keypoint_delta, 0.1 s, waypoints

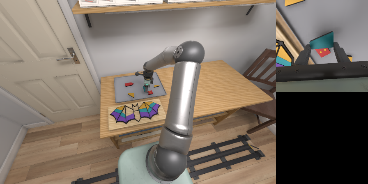R 76 665 595, 0 100 0, 16 0 99, 56. Base. Head -14 50. Camera 726, 0 77 64, 100 0 0

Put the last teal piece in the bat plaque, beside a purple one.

R458500439542500515457501482 B500500500 E496500
